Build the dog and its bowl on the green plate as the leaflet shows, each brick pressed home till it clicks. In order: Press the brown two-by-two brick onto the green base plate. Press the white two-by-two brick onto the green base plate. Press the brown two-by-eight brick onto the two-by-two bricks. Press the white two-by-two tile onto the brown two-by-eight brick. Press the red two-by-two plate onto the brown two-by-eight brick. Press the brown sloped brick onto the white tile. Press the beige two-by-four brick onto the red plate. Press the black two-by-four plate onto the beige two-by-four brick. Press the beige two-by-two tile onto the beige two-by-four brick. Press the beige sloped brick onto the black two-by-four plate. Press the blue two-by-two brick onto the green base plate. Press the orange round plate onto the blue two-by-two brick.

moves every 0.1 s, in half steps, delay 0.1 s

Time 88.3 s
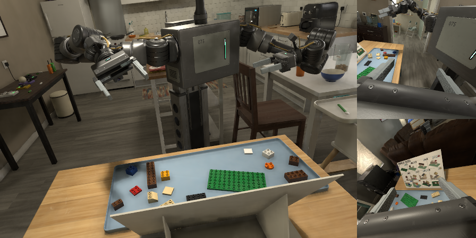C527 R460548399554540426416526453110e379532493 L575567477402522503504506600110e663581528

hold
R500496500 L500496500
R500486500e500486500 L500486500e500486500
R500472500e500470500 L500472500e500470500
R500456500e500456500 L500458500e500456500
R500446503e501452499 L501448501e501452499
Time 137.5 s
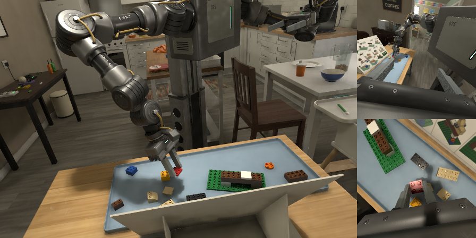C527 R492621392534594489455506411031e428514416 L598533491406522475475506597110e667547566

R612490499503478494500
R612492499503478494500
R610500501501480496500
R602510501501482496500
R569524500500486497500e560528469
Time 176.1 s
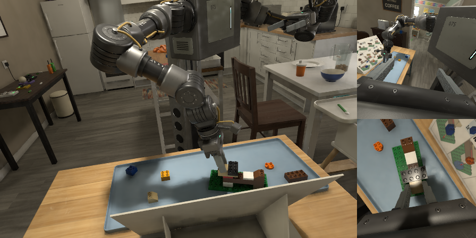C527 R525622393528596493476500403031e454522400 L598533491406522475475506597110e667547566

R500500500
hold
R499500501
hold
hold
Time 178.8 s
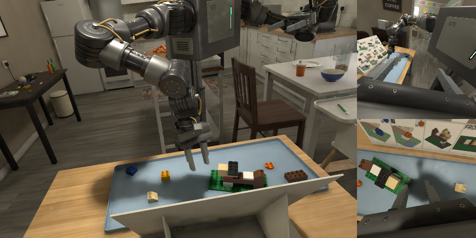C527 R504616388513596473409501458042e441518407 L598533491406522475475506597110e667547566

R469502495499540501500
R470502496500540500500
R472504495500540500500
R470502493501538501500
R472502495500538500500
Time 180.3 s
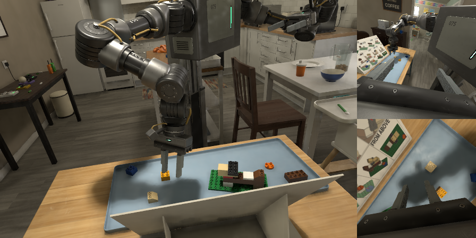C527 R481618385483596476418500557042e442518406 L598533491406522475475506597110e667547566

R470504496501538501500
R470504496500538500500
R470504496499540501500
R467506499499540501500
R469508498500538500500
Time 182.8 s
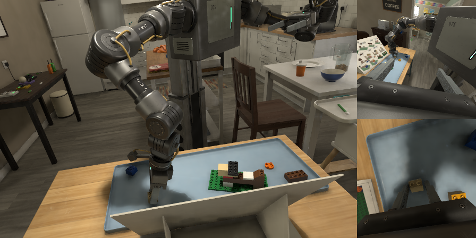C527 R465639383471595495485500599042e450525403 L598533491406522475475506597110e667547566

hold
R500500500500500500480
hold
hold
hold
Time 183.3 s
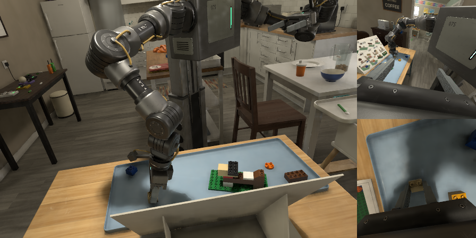C527 R465639383471595495485500599031e450525403 L598533491406522475475506597110e667547566

hold
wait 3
R501480501500496500500
R501460501500490500500
R504450499500478500500
R507454498499468499500
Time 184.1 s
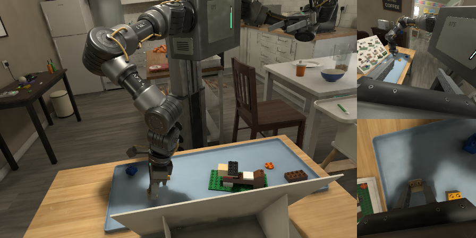C527 R465632383471596493477500597030e446522404 L598533491406522475475506597110e667547566

R513460498499462499500
R517462500499462499500
R523466500500460497500
R527470501500462497500
R531476502501462499500
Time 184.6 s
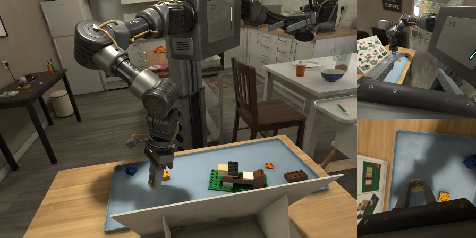C527 R469624382477596484449502586030e441519407 L598533491406522475475506597110e667547566

R533478501500462500500
R535484501499460499500
R538486501500460497500
R538490504500460497500
R537490502500462497500
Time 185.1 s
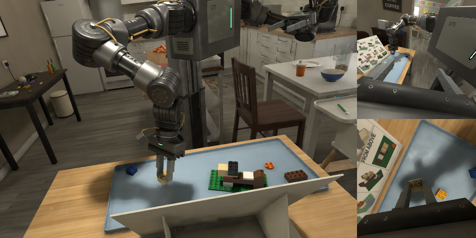C527 R479619383485596477420503560030e439518408 L598533491406522475475506597110e667547566

R537492502500462497500
R538494504501462499500
R538494504501460499500
R538494504501460496500
R535494504501462496500
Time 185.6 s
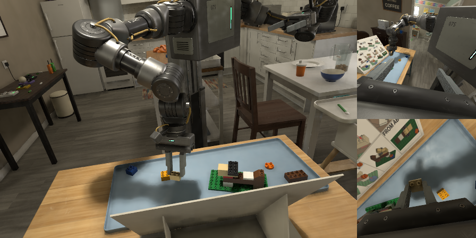C527 R488617383494596474406503533030e440518407 L598533491406522475475506597110e667547566

R534494505501462499500
R537494505501460499500
R538494504501460499500
R537492505501462499500
R537492505501462499500
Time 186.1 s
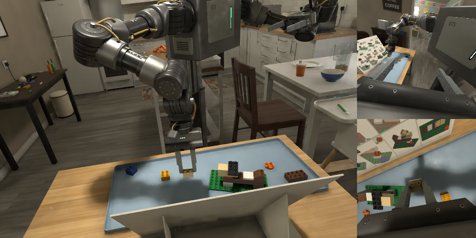C527 R497616384505597475400505499030e440518407 L598533491406522475475506597110e667547566

R537494505501460499500
R535494506501460499500
R535494506503460497500e514496494
R537492505503462497500e515494493
R537492505501462499500
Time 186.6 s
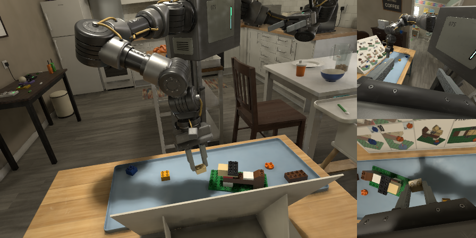C527 R506614386514597480407506465030e442518406 L598533491406522475475506597110e667547566

R535494506503460500500
R538494506501460499500
R538494506501462499500
R537492508503462500500
R538492506503460500500
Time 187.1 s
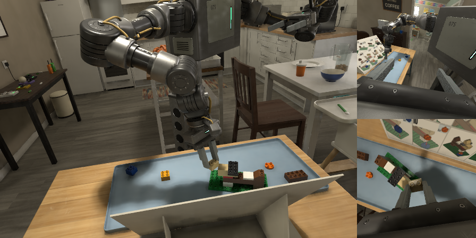C527 R517612387521597489426508433030e448517403 L598533491406522475475506597110e667547566

R538492506503460500500
R537494508501462501500
R540496508501462501500
R540498508503460500500
R543504508503460500500e545496482
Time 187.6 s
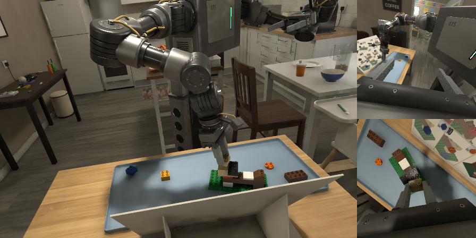C527 R527611389522597499454509412030e456518399 L598533491406522475475506597110e667547566

R540510508501462501500
R528520505500470500500
R516526504500480500500
R504520501
R501508501500496500500
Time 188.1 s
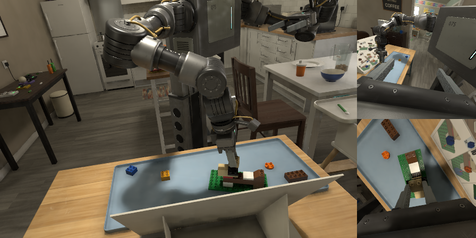C527 R533615390522598504475510404030e464519396 L598533491406522475475506597110e667547566

hold
hold
hold
R500506500
R500512500
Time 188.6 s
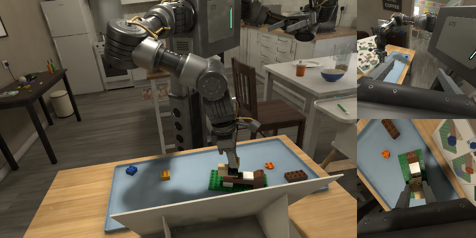C527 R533616390522598504476510403030e465519396 L598533491406522475475506597110e667547566

R500512500
R499508501
R497504503
R496502504
R497500506
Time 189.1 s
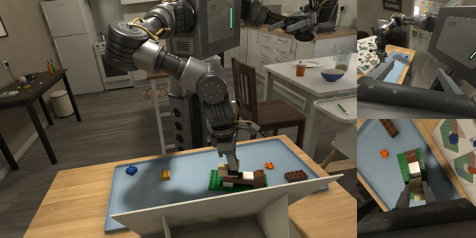C527 R533618390522598504476510403030e465520396 L598533491406522475475506597110e667547566

R497500506
R499502504496500496500
R497502503490500493500
R497502503484500490500
R497502503483500489500
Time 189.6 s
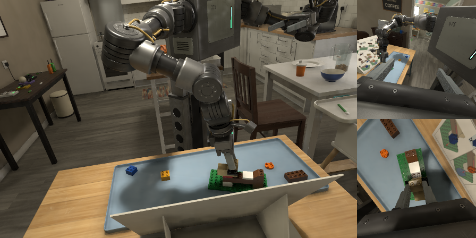C527 R532619391526597498476505403030e461521397 L598533491406522475475506597110e667547566

R497504503489500492500
R500506503
R500512500
R500518500
hold
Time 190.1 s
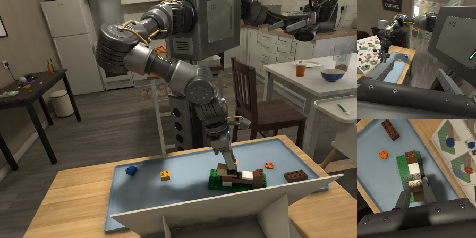C527 R532620392529595493476500403031e458522398 L598533491406522475475506597110e667547566

hold
R500508500
R499502501
R499500501
hold
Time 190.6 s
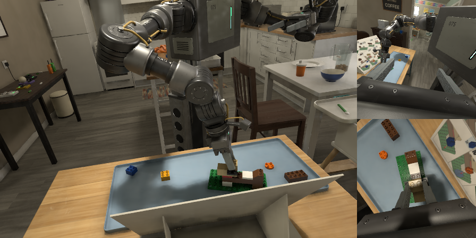C527 R532620392529595493476500403030e458522398 L598533491406522475475506597110e667547566

hold
R500500500499500501511
hold
hold
hold
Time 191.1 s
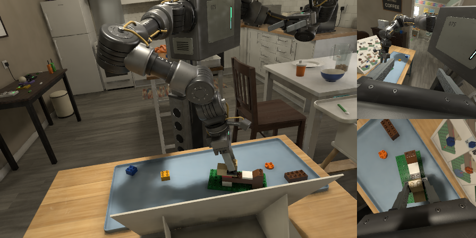C527 R532620392529595493476500403041e459522398 L598533491406522475475506597110e667547566

R500496500
R494474503500504500500
R483454506500512500500
R461456512500522500500
R439470517500532500500
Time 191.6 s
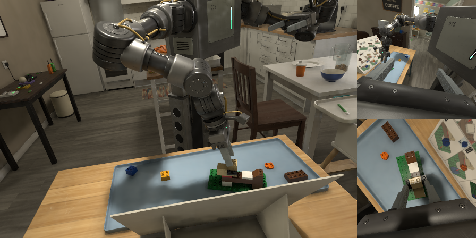C527 R530614392528595491471500404041e456520399 L598533491406522475475506597110e667547566

R427486518500538500500
R427498518500538500500
R428506520501538501500
R431506520501538501500
R434506520500538500500
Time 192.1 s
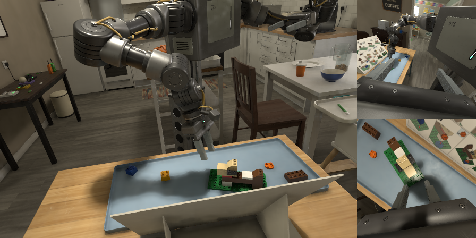C527 R510612398523596482439500421041e439517408 L598533491406522475475506597110e667547566

R434506520500538500500
R434506517500538500500
R434506517500538500500
R435506518500538500500
R435506518500538500500
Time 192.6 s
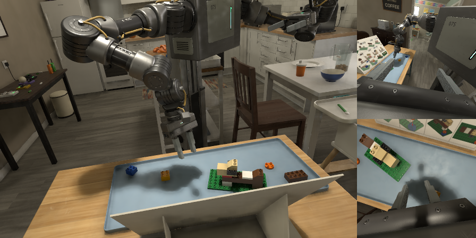C527 R494613402516595475416500446041e428515416 L598533491406522475475506597110e667547566

R435506518500538500500
R435506518500538500500e467492537
R435506518500538500500e465496539
R437504517500538500500
R437504520501538501500
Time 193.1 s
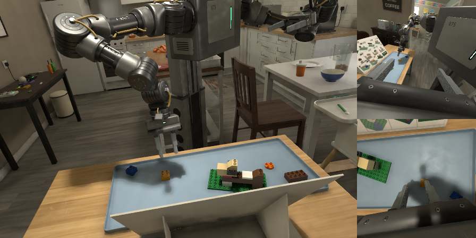C527 R477615407507595471403500476041e419512426 L598533491406522475475506597110e667547566

R434506520501538501500
R434506520500538500500
R431506520500538500500
R430506521500538500500e470488543
R430506521500538500500e470490543
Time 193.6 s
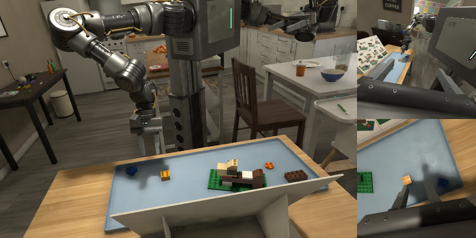C527 R462616411498596471400500507041e414509433 L598533491406522475475506597110e667547566

R431508522500538500500
R430512524500538500500
R428524522500538500500
R437534520500536500500
R456544514500530500500
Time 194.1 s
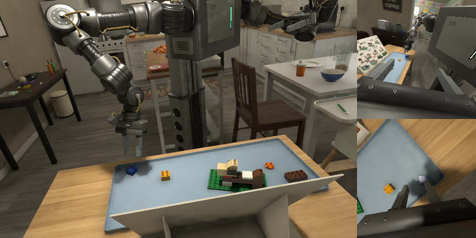C527 R443621418488596473409500543041e407507444 L598533491406522475475506597110e667547566

R480546506500520500500
R494530500
hold
hold
hold
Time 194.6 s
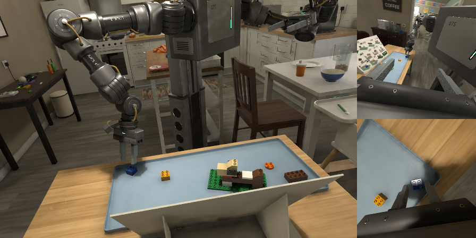C527 R440627418486596475414500550041e409509440 L598533491406522475475506597110e667547566

hold
hold
hold
R503500500
hold
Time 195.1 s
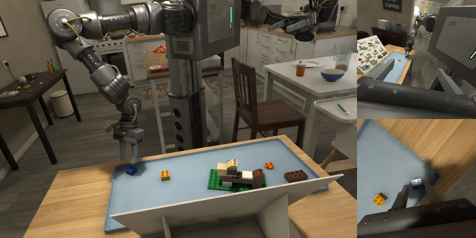C527 R440627418486596475414500550041e409509440 L598533491406522475475506597110e667547566

hold
hold
hold
R500528497e525506457
R500554497e551514421
R500558500e558522420
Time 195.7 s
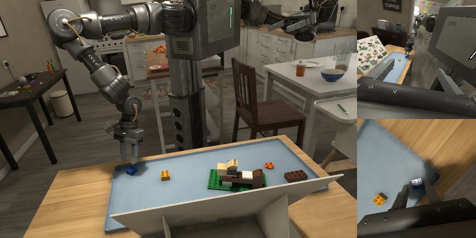C527 R440631418486596474414500550041e414511432 L598533491406522475475506597110e667547566

R500544500e546522441
R501526501e529514464
R500510503e515508481
hold
R500500500
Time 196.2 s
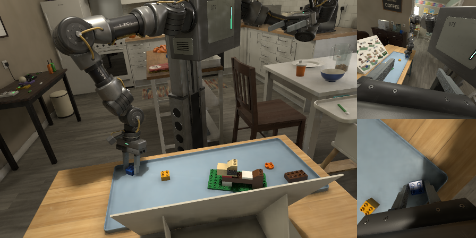C527 R440639418486596475414500550041e421514424 L598533491406522475475506597110e667547566

hold
R501500499500500500480
hold
hold
hold
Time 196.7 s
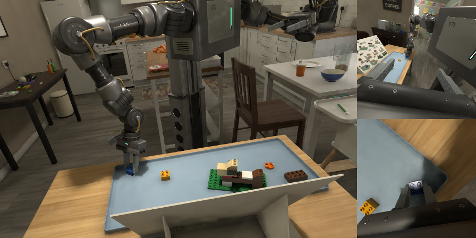C527 R440639418486596475414500550031e421514423 L598533491406522475475506597110e667547566

hold
hold
R506472500
R518446498500498503500e479464524 Le500498500
R549440495500494503500e497476503
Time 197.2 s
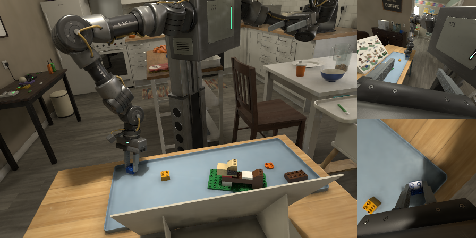C527 R442634418485596475413500550030e418510427 L598533491406522475475506597110e667547566

R580456491499492504500
R604476487500490506500
R611492482499490507500
R611500482499488507500
R611500485497488506500
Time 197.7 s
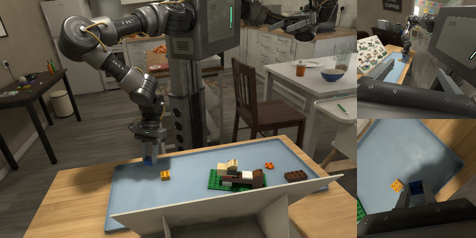C527 R463627415484595473410497543030e427515417 L598533491406522475475506597110e667547566

R613498484497488506500e644564420
R613498484496488507500e658552422
R614498482496488507500e674530432
R614498485496488507500e683512446
R613498484496488507500e678494460
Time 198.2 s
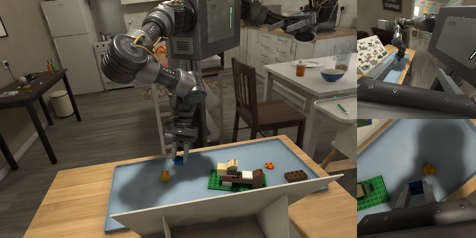C527 R494627411483593468406494532030e470529396 L598533491406522475475506597110e667547566

R611500485497490506500e666482477
R607508487497490506500e643492493
R596518487497490503500e613502506
R566530492499494501500e567518509
R532534495499496501500
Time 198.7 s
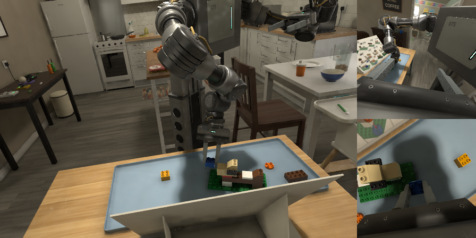C527 R518629407482592465404490525030e500528393 L598533491406522475475506597110e667547566

R507524498
R500510500
hold
hold
hold
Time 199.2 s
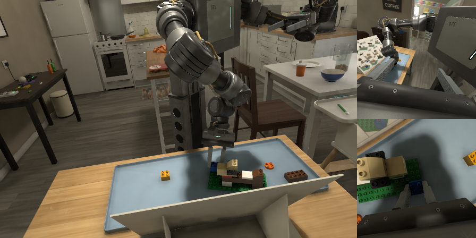C527 R520634407482592464403490524030e504531395 L598533491406522475475506597110e667547566

hold
hold
R497498500
hold
hold
hold
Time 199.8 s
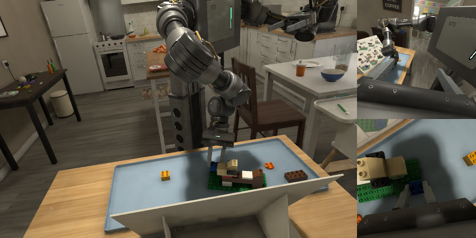C527 R520633407482592464403490524030e504531394 L598533491406522475475506597110e667547566

R499506501
R499512501501502499500
R500512503
R499508501
R497504500
R496502499
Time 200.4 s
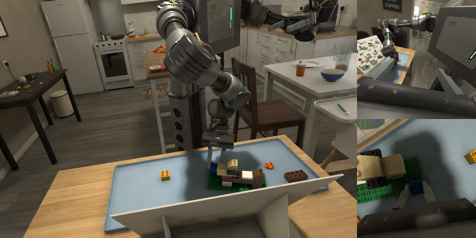C527 R519636407482592465404490525030e503533395 L598533491406522475475506597110e667547566

R496500496
R494502497
R494502497503500494500
R496504499507500490500
R497504497510500484500
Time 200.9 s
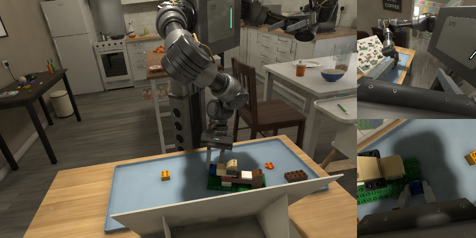C527 R518636407483592466403491525030e500533394 L598533491406522475475506597110e667547566

R499504499511500483500
R499504499507500487500e432504501
R499504499
R500512500
R500518500
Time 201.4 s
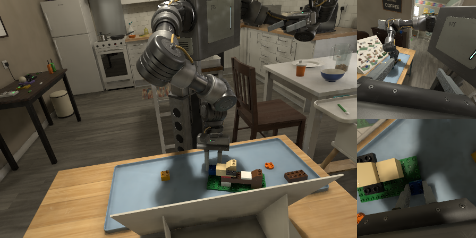C527 R518636406493596471403500524030e485532394 L598533491406522475475506597110e667547566

R500516500
hold
R499508501
R499502501
R500500500
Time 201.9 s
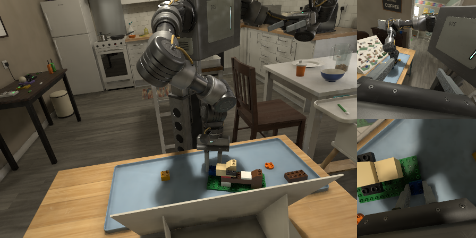C527 R518637406493595471403500524030e486533394 L598533491406522475475506597110e667547566

hold
hold
R499500501
hold
R499500501500500500511
hold
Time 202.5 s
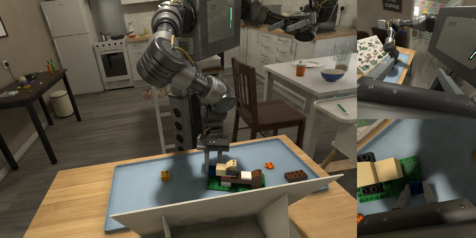C527 R518637406493595471403500524030e486533394 L598533491406522475475506597110e667547566

hold
R500500500
hold
hold
R504484501503500500500
R511454503504498499500
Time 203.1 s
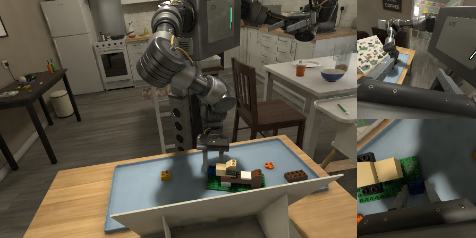C527 R518637406493596471403500524041e485532394 L598533491406522475475506597110e667547566

R535438504507494498500
R569444506511490497500
R599462507516488498500
R613478509518486498500
R619488509520486497500
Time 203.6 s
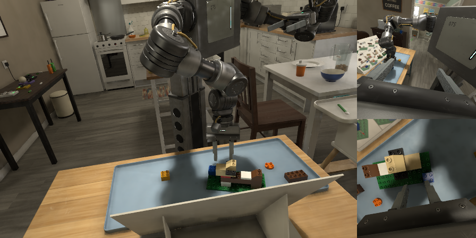C527 R533625407497598480402500517041e495525393 L598533491406522475475506597110e667547566

R615492511520486497500
R615494511518486498500e582494510
R615498511518486498500e588496515
R599510510516488498500
R571526507510492498500
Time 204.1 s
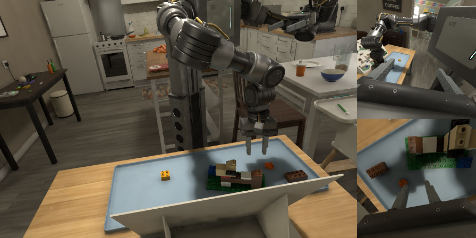C527 R560624410499600495400500506041e511524395 L598533491406522475475506597110e667547566

R535530504506496500500
R514516500
R501504501
hold
hold
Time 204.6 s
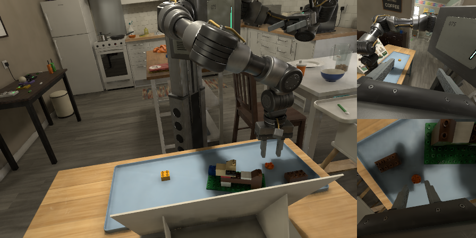C527 R570628411500600500400500502041e520527397 L598533491406522475475506597110e667547566

R500530500
R500558500
R497564500
R500546500
R500528500
